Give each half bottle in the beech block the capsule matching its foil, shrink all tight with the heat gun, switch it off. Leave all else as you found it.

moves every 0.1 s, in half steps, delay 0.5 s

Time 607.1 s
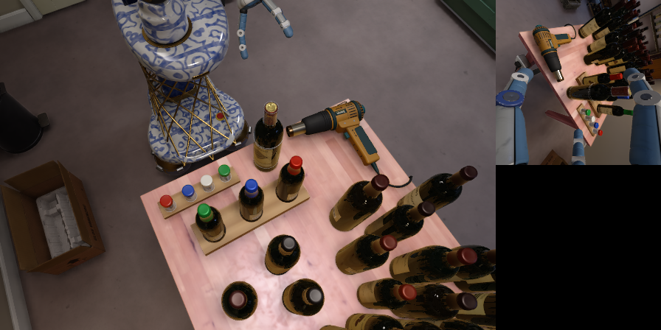C567 R513658403545562435445462426142t500418647i571541647m429541647e420575460

hold
E490500
E467501
E433502
E401503
E378503
E372503
E381503
E406503
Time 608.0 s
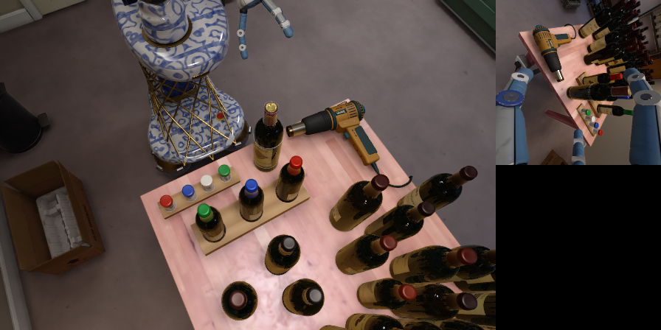C567 R513658403545562435445462426142t500418647i571541647m429541647e420575460

E442502
hold
hold
hold
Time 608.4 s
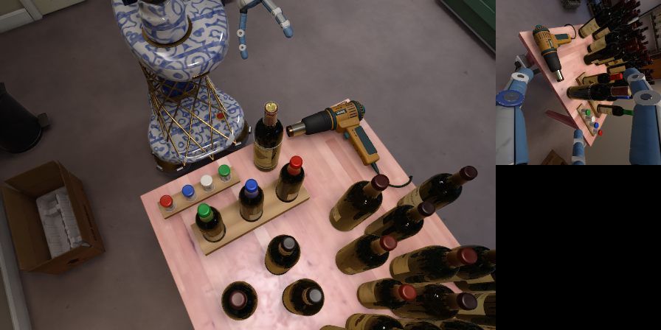C567 R513658403545562435445462426142t500418647i571541647m429541647e420575460

hold
hold
hold
B501501500
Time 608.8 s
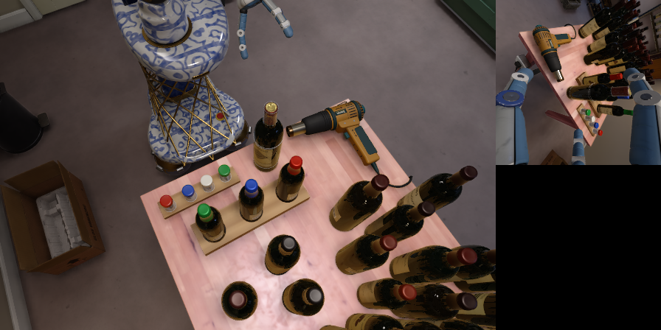C567 R513658403545562435445462426142t500418647i571541647m429541647e420575460

B507507500
B517517500
B526526499
B527527499
B521521500
B510510500
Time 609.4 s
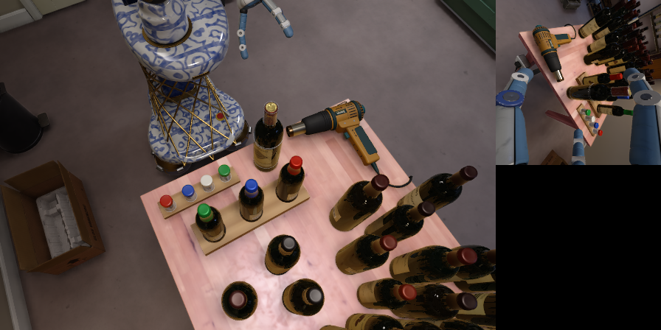C567 R514658403545562435445462426142t500418647i571541647m429541647e422575460

hold
hold
hold
hold
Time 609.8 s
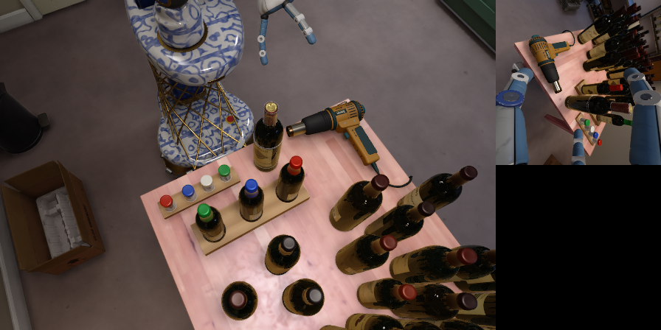C567 R527659398544562435445462426142t500418647i571541647m429541647e433575456

hold
hold
R502512500504502501500t500505500i495497500m505497500
R506526501508502502500t500511500i491495500m509495500
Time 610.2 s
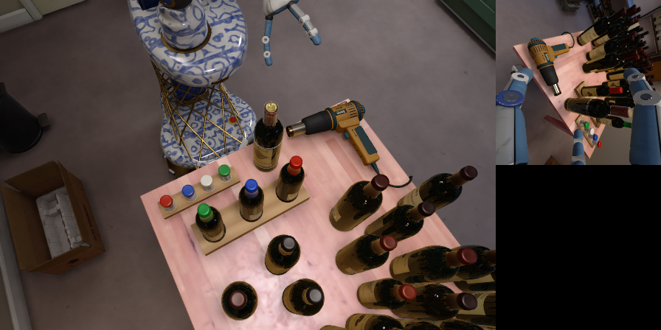C567 R528658398544562435445462426142t500418647i571541647m429541647e436575455

R512550503516504502500t500512500i490494500m510494500
R514570503522506503500t500510500i491495500m509495500
R512588501528508505500t500507500i491495500m509495500
R506596500532510506500t500505500i491495500m509495500
R491596494533510508500t500505500i491495500m509495500
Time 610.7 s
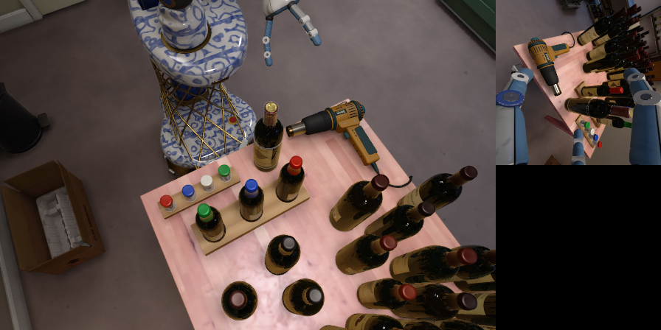C567 R528659398544563436444463426142t500419647i570540647m430540647e437575454

R474590487533510510500t500506500i491495500m509495500
R454582478534508513500t500507500i491495500m509495500
R439574472533508514500t500508500i491494500m509494500
R426562467530508514500t500508500i490494500m510494500
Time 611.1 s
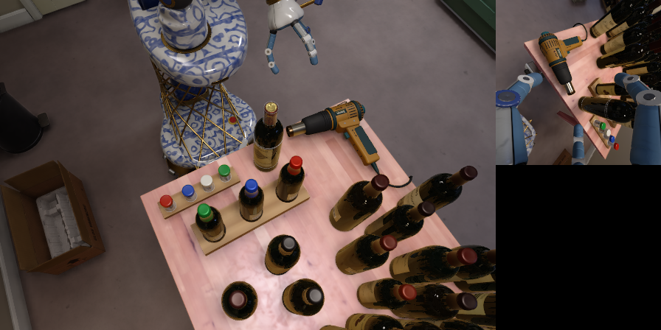C567 R531674398540573444442473423118t500433647i558533647m442533647e449574450

R418554465528508513500t500508500i490494500m510494500
R415544462527506509500t500508500i490494500m510494500
R414538458523504506500t500508500i490495500m510495500
R417530453516504500500t500510500i495497500m505497500
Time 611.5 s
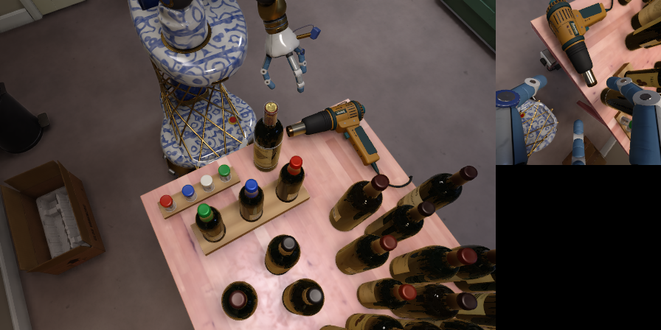C567 R525695396529588463437489423094t500441647i546527647m454527647e464576440

R418522449512506495500t500512499i496498499m504498499
R419514443505506487500t500506499i497498499m503498499e398520440
R421508437500506482500t500511497i484491494m516491494e375528448
R424500432498508477500t500503500i499500500m501500500e355538462
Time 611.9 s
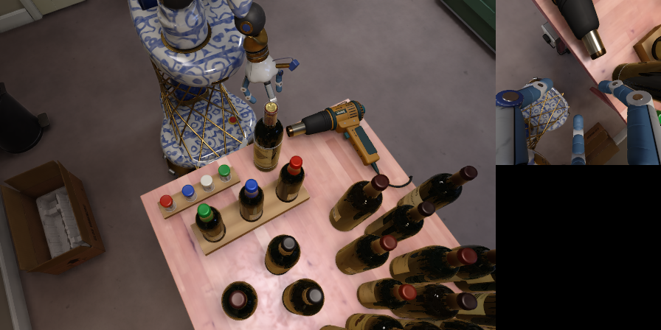C567 R508706388520596480434498425070t500451647i535520647m465520647e461578426

R428494424494508474500t500508499i492496498m508495498e335554477
R433488422493510469500t500500502i507504503m493504503e324572493
R444482420492512467500t500500501e331588509
R455478423492514467500e355594518
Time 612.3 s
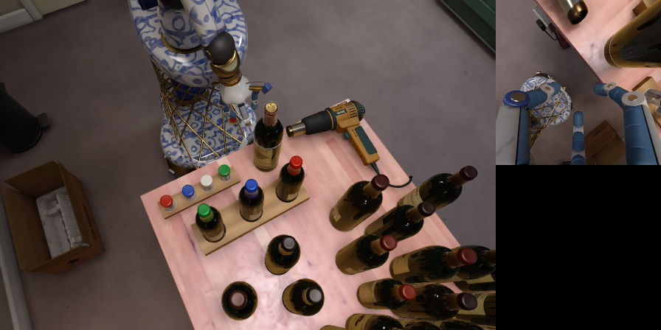C567 R493710379523596486432506427056t500462646i530517646m470517646e448581415

R464476427492514467500
R478484433492514467500
R493500438492512467500
R504514451492510473500
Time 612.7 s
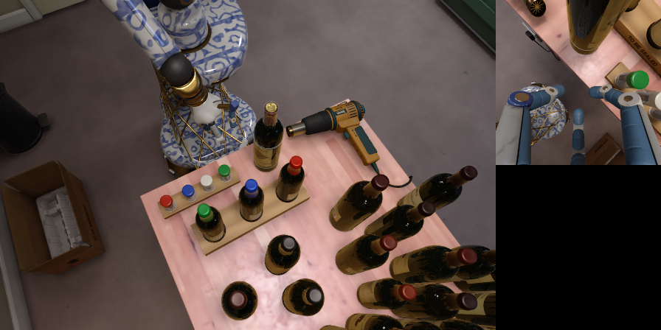C567 R479709364540590482431517430041t500468646i523514645m477513645e414592409

R512518470494506482500
R512514486499502489500
R505506495499502496500
hold
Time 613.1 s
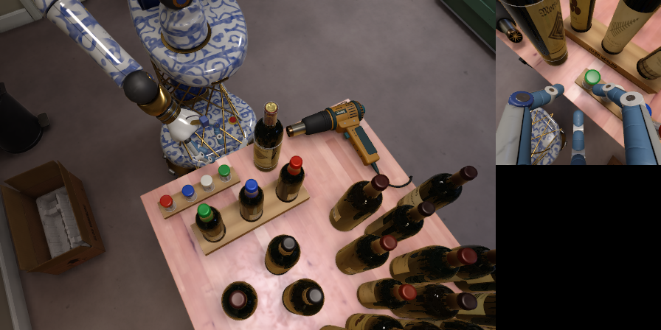C567 R472704348558576472430530435050t500467647i529517647m471516647e388612413

hold
R502502500
R506506500
R513512497
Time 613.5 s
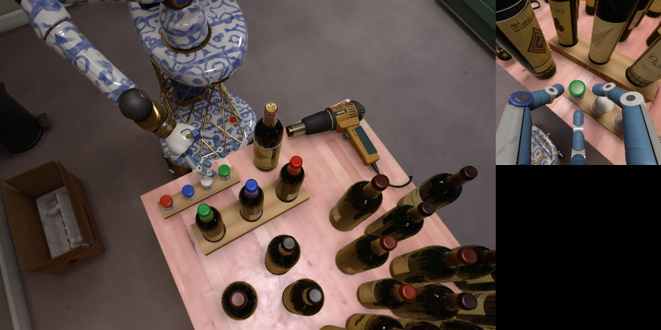C567 R474706339568565467432538437050t500467647i529517647m471517647e381627410

R518518494
R518524494
R513524497
R506522500
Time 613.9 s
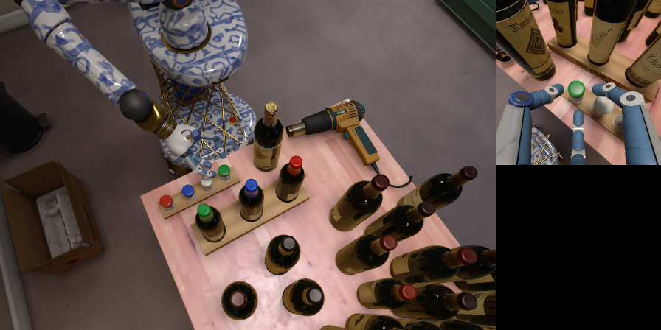C567 R474706339568565466432538437050t500467647i529517647m471517647e381627409

R502520500
R500518500
hold
hold
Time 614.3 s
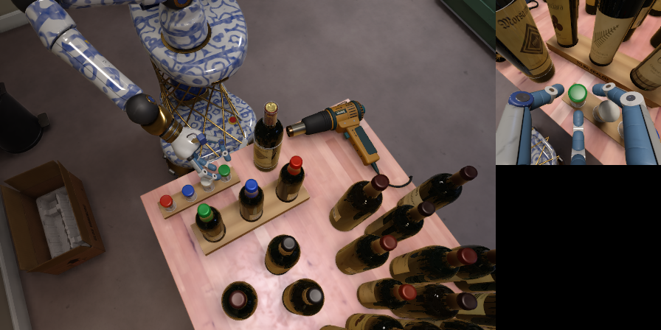C567 R477710338568565466432538437050t500467647i529517647m471517647e383628405

R500500500
hold
Rt500503500i497498500m503498500
Rt500505500i495497500m505497500
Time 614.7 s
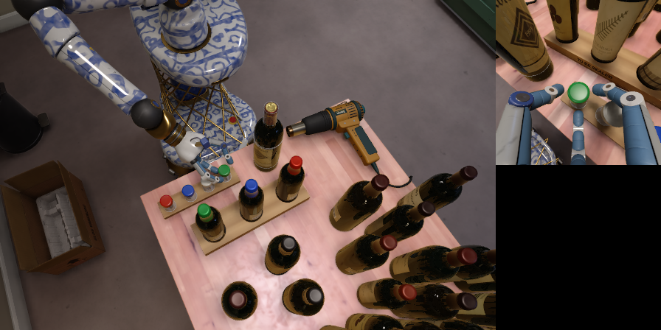C567 R478714338568565466432538437050t500467647i529517647m471517647e384630403

Rt500505500
Rt500502500i499499500m501499500
Rt500504499i495497498m505497498
Rt500502500i498499500m502499500
Rt500503499i496497498m504498498
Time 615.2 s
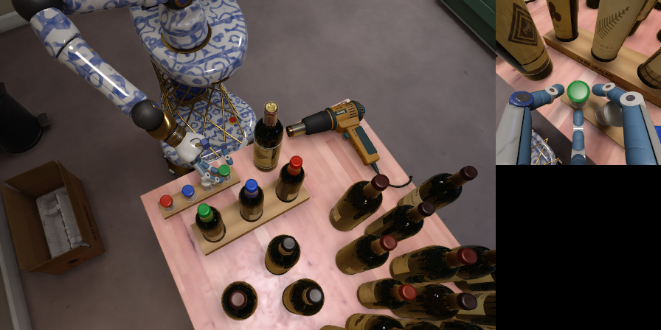C567 R478714338568565466432538437048t500468647i528516647m472516647e384630402

Ri496497499m503498499
R500498500t500504499m504498499
R500490500m502499500
R500478498
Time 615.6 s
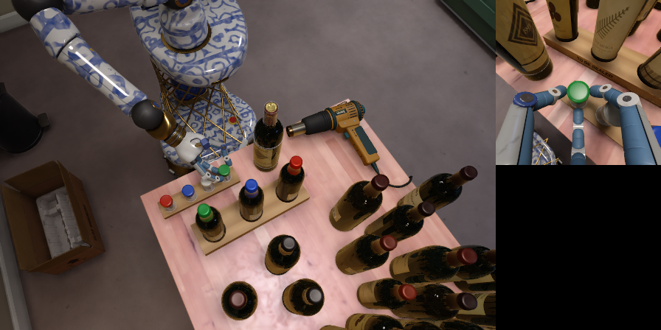C567 R478714338568565466432538437038t500472646i523514646m477513646e384630402

R500462498t500503499m501499500
R499448498e499472520
R497436495500502500500t500502499i498496499m501500500
R493426488500506500500
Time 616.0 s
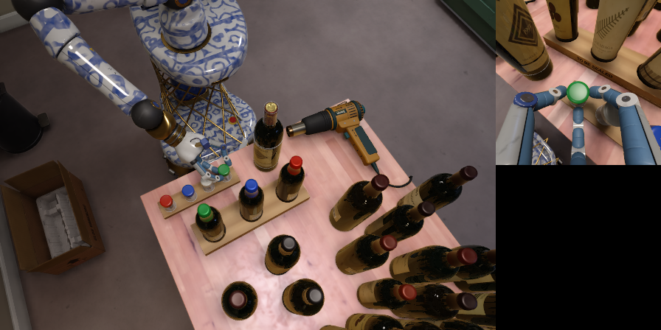C567 R478713338568565466432538437035t500473646i522514646m480512645e384629403

R483418475500516498500i499497499m500501500
R473410460500528498500i498497499m500500499e513444540
R468406453500534500500t500503499m501499499e525434539
R465406450498536500500i497496499e534432537
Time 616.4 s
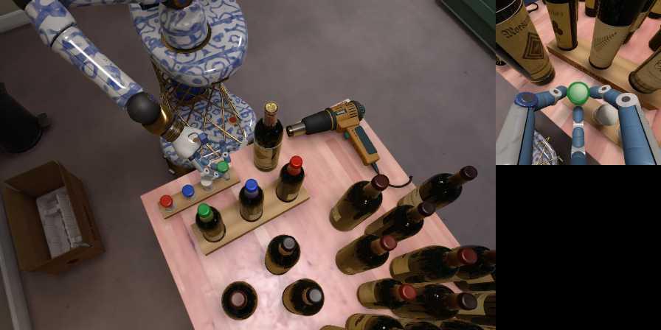C567 R478705338567565465432537437034t500473646i522514646m480511646e384625405

R465404448498536500500e540432537
R465404448498536500500e545436534
R468410453498534500500e547444528
R469420457498532500500
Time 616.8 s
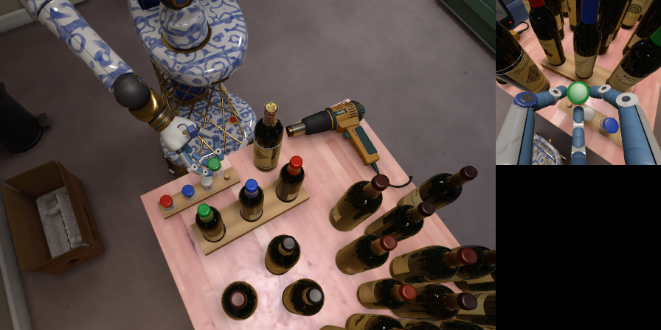C567 R473685331560566455422538451035t500473646i523513646m480512645e388611415

R477442468500524500500
R488464481500514500500
R494482490
hold
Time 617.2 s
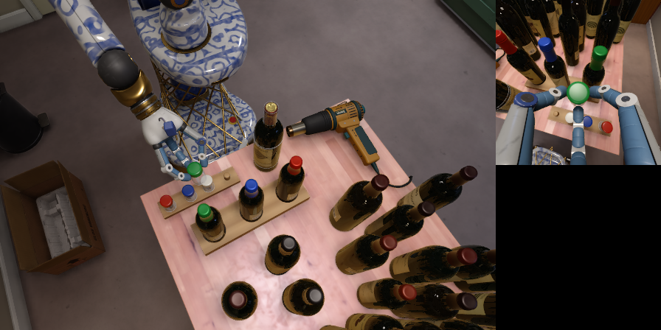C567 R466668321548565442413538470034t500473646i522513646m481511645e394601420

hold
hold
R509498490
R516494477
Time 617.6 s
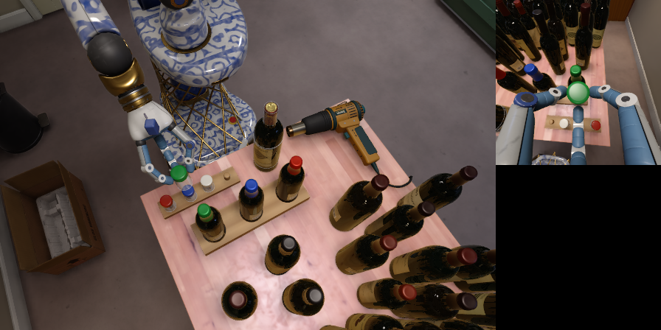C567 R462657315539565435409538483034t500473646i522513646m481511645e402593424

R528490462
R536488453500502500500
R539490452
R534492455
R520500470500500502500
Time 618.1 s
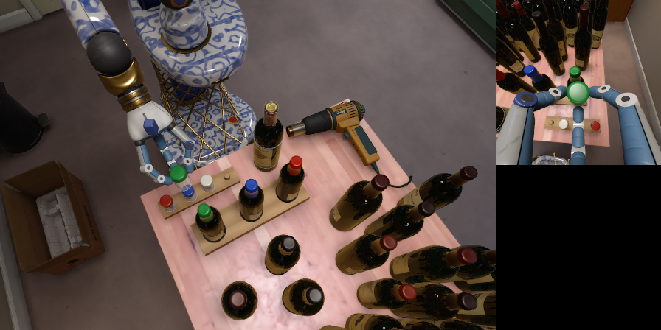C567 R463657314540565435409538483034t500473646i522513646m481511645e402593423

R510510486
R505516495
R502520499
R500522500
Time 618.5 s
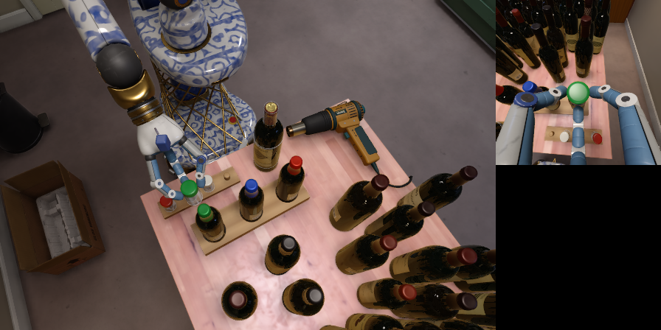C567 R470654304539565435409538483034t500473646i522513646m481511645e409594412

R500524500
R500532498
R503542497e514502485
R501544494
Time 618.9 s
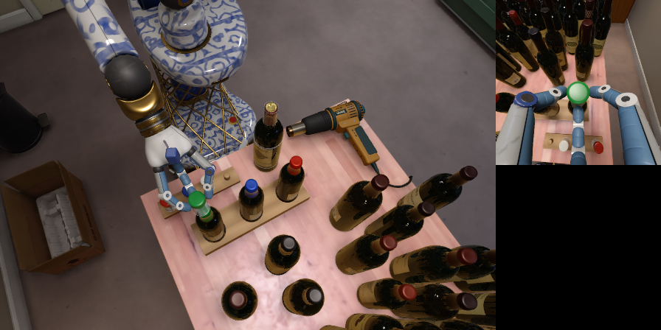C567 R473656301539565435409538483034t500473646i522513646m481511645e410594409

R501540496
R500532498
R500520500
R500510500
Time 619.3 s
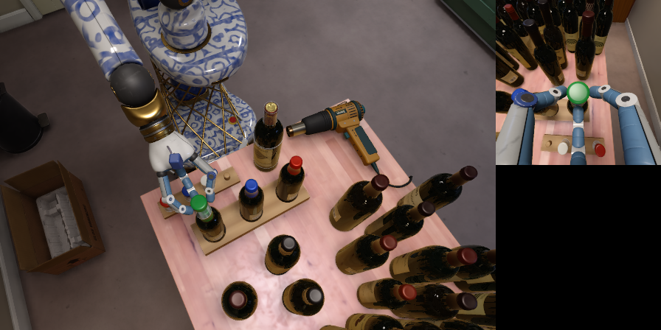C567 R473661300539565435409538483034t500473646i522513646m481511645e411595408

hold
hold
hold
R500500500t500502499i499498499
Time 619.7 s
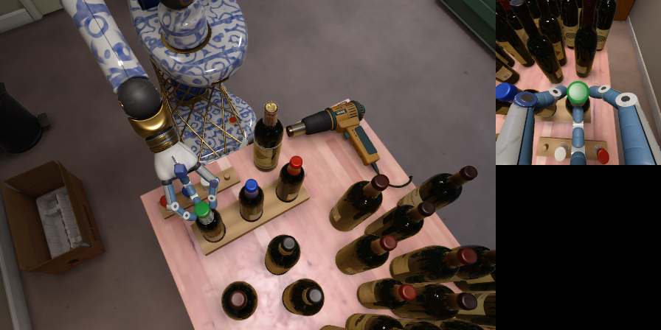C567 R473669299539565435409538483034t500472646i522513647m481511645e413596404

R499500504t500501500i500500501m501500500
R493496511t500499500i501501500m499500500
R487492519t500498500i502501500m498501500
R476488537t500498500i502501499m497502500
R468488556t500497500i503502500m496502500
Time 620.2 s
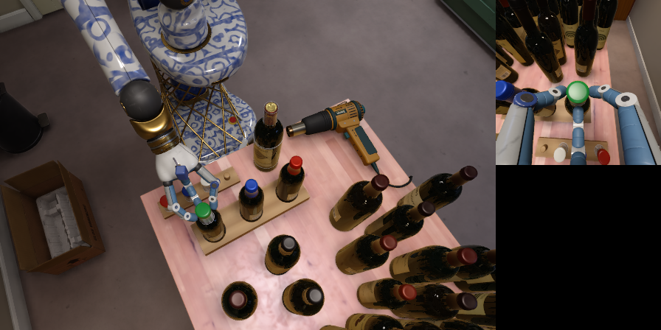C567 R473671300539565435409538483035t500472646i522513646m480511645e414596404

R457498574500498500500t500496500i505503500m493504501
R454516579500494498500t500497500m493504501
R455548565500486498500
R460580546500478498500m497502501
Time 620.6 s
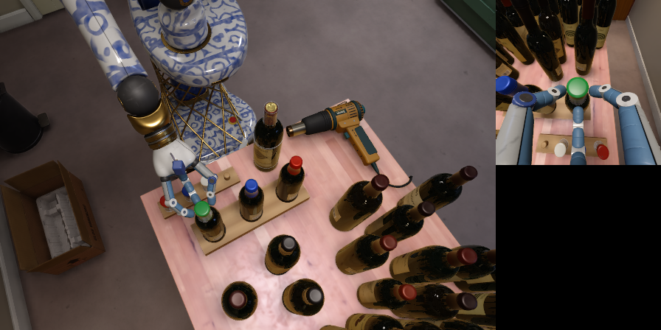C567 R470670304539565435409538483038t500470646i524514647m479512645e412594409

R468598531500474498500e402600490
R471604524500472500500
R474600520500474500500
R477588517500476498500
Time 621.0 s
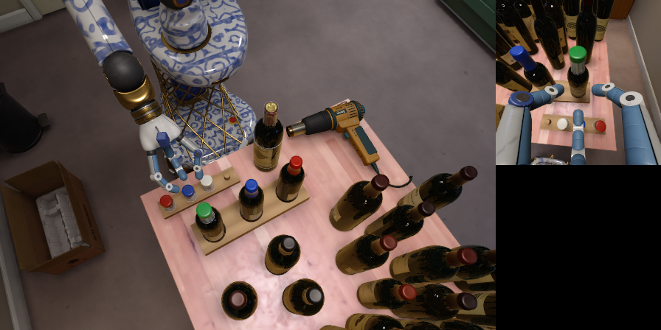C567 R462672318541565436409538481049t500466647i528516647m473515646e405593419

R484564515500482498500
R490540508500490500500
R495520503
hold
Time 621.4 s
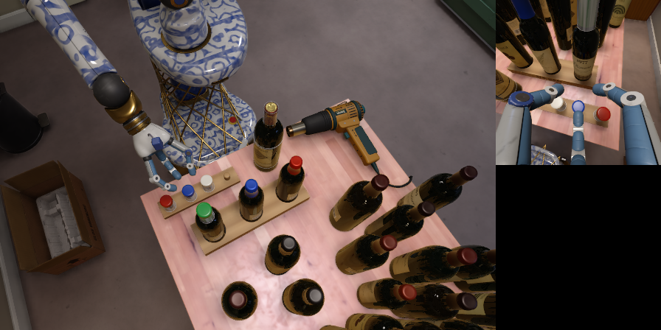C567 R455692324552564444415538464051t500466647i529516647m471517646e385612419

hold
hold
R505508497
R507520496
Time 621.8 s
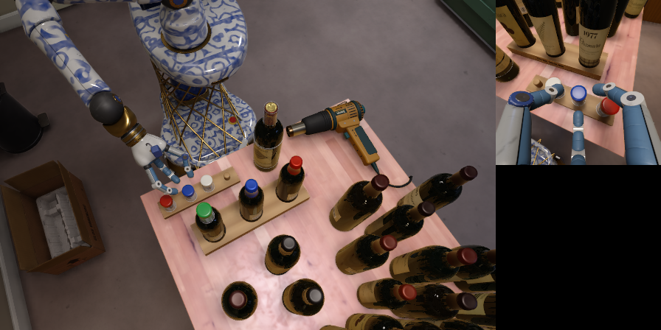C567 R452703327559563450419538455051t500466647i529517647m471517646e373635420

R508528492
R508532492500498500500
R508530494e507508479
R504528499e508500483
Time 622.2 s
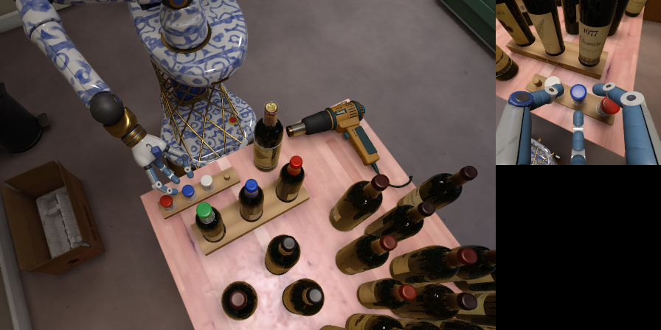C567 R452704326558564450419538455051t500466647i529517647m471517646e373635420

R502522500e505502489
R500518500e502506492
R500510500e501504496
R500504500e500500498
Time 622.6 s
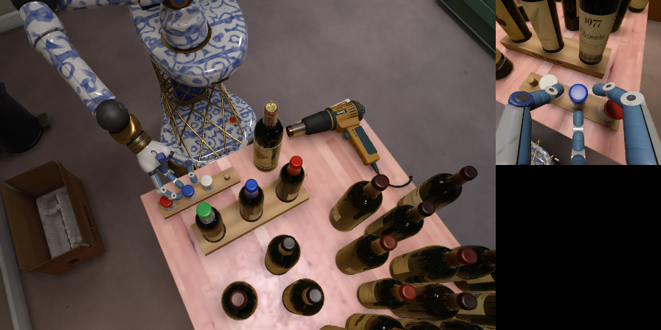C567 R453710325559563450420539454051t500466647i529517647m471517646e374638416

Re500498500
hold
Rt500503500i497499500m502499500
R500498498t500505500i495498500m504498500
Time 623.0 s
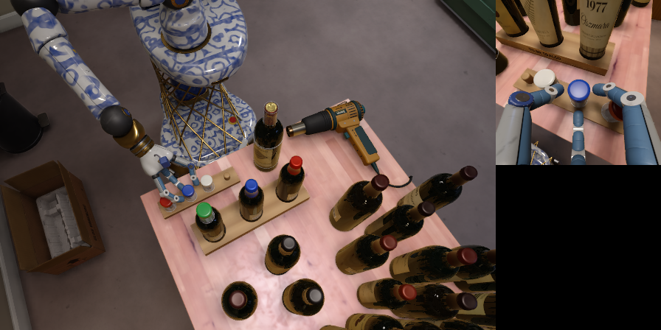C567 R454714324559563450420539454051t500466647i529517647m471517646e375639413

R500494498
R500488500t500505500i496497500m504498500
R500480500t500502499i497498499m503498499
R500468500t500503499i496497499m504498499
R500456498t500501500i499499500m501500500
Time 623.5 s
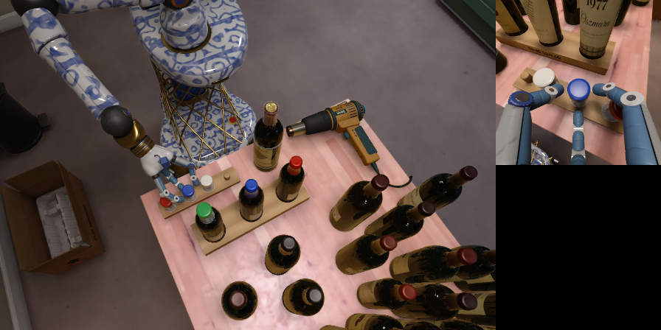C567 R454715324559563450420539454050t500467647i529516647m472516646e375639413

R502444499t500503500i496498499m503498500
R506434500500502500500i497498499
R520426501500504500500t500504499i496497499
R535420500500504500500i497496499m502499499
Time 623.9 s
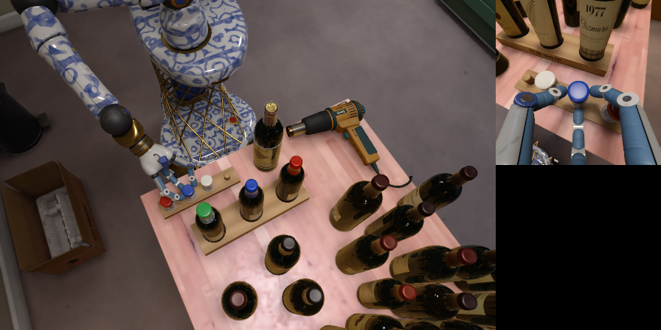C567 R454711324559564450420538454039t500472646i524514646m476514646e375637414

R549416500498506500500
R555414501499508498500t500502499i499497499m499500500
R559412502499508498500t500502500
R559414502500506500500i500497500m498501501e558422508
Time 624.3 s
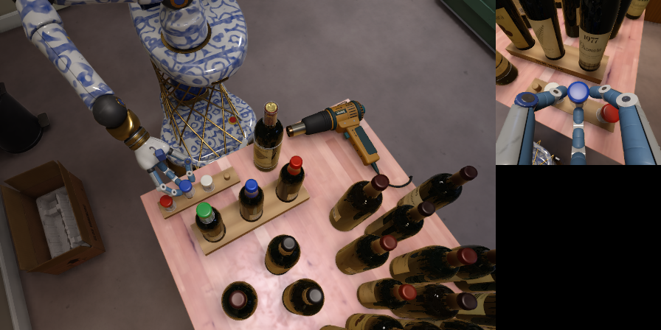C567 R454701324558564450419538455035t500473646i522514646m479512646e375632417

R559412502500506500500e561426513
R557412502500508498500i499498500
R553420503499506498500t500501499
R547432503498504500500m499501500
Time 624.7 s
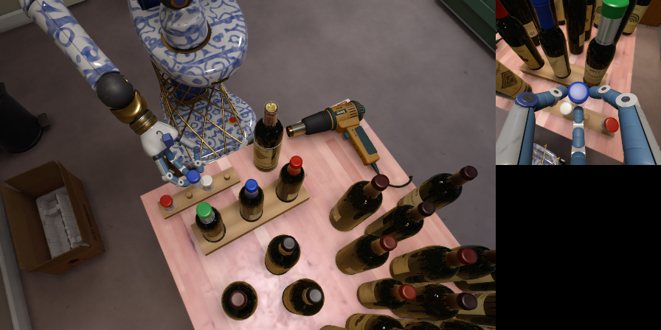C567 R464684325556564447417538459034t500474646i522514646m480511645e384615417

R535448500498504500500
R522468501
R510486500
Rt500503500i497497499m502499500
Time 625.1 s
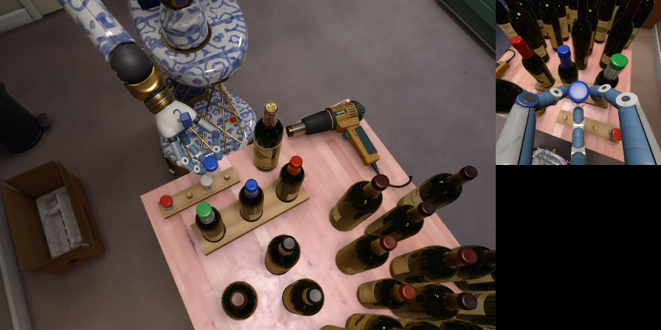C567 R477666326553564445415538463036t500474647i523514647m479512646e397599420

Rt500504499i496497498m503498499
hold
Rt500503499i497497499m501500500
Rt500502499i499497499m499501500
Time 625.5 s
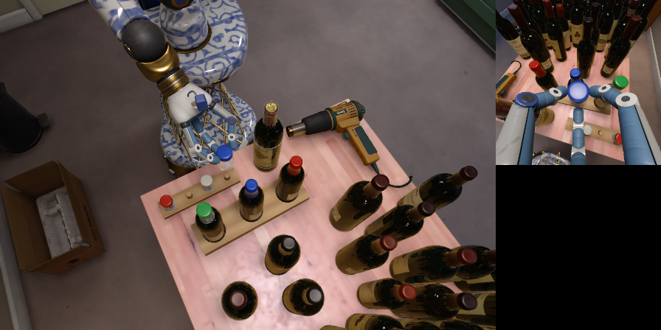C567 R485655327551564443414538466037t500473646i523513647m478513646e404592422

R503498495t500501500
R514498487i500497500m498501501
R527498474i499498500
R540498463
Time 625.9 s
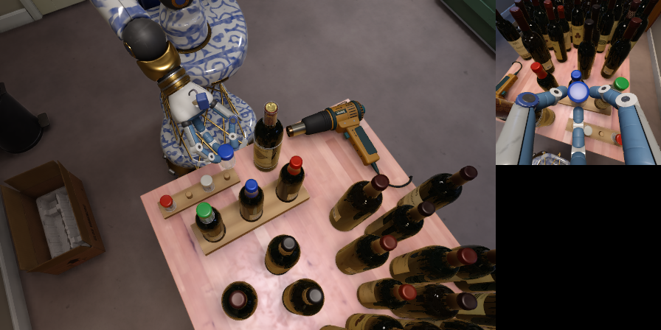C567 R485655326552564443414538465034t500474647i522514646m480512645e404592422

R546498458
R543498459e547494458
R532504469500502502500e538494470
R519510482e523498481
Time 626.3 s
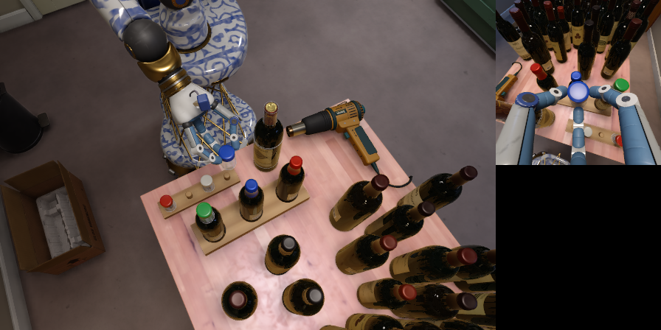C567 R486655325552564443414538465035t500473647i523513647m479512646e404592421

R508514494500500500500e513500491
R502518499i499499499
R500522500
R500522500
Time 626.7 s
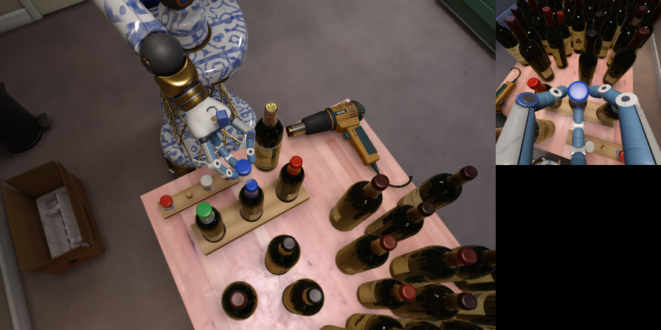C567 R496654316552563443415539465037t500473647i523514647m478513646e414592410

R500528502m499500500
R500536500
R500544500
R500544500
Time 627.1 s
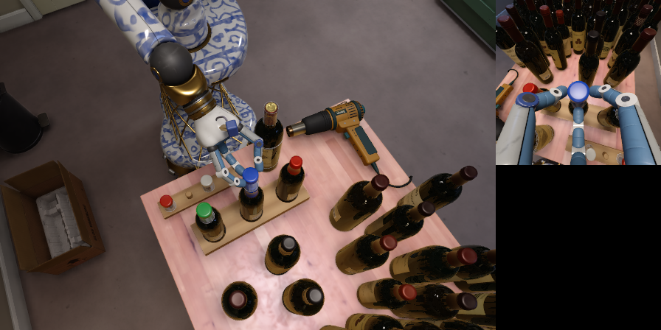C567 R498657314552564443414538466037t500473647i523514647m478513646e416592408

R500534500
R500524500
R500514500
hold
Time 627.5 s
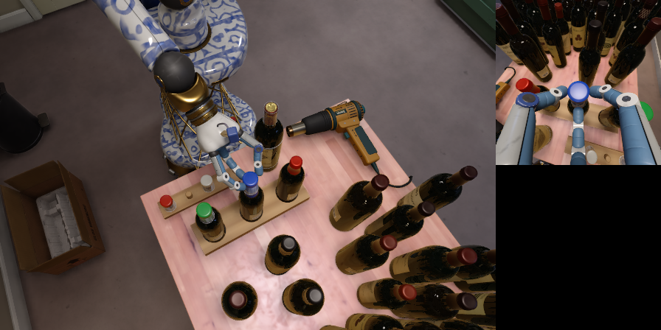C567 R497663314552563443414539465037t500473647i523514647m478513647e417592407

R500502500
hold
hold
R500500502t500501500i499499500
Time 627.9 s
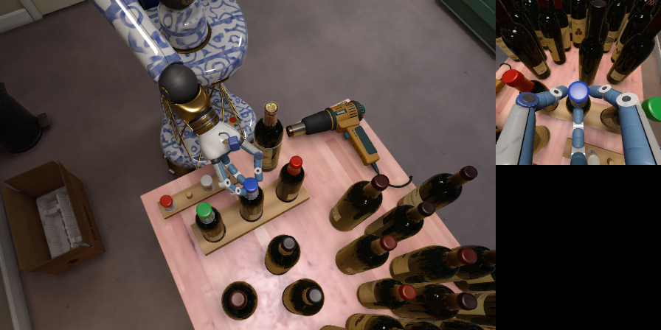C567 R497671314552563443415539466037t500473647i523514647m477513647e420593404

R497498503t500499500i500499500
R492496508i501501500m499501500
R484494517t500498500i502501500m498501500
R473488534t500498500i502502500m497502500
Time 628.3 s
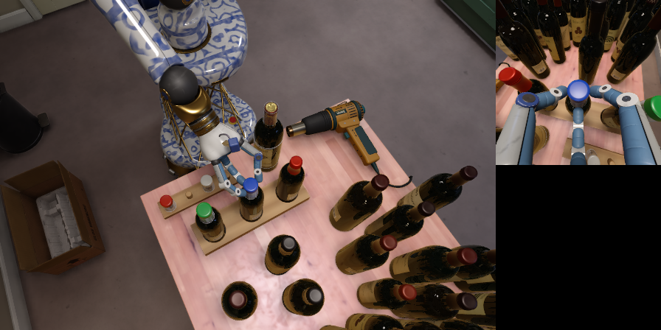C567 R497671314552563443414539466037t500473647i523514647m477513647e421593404

R463488551t500495500i505503500m495503500
R453494567t500494500m495503500
R445506571500502500500
R434526550500508498500
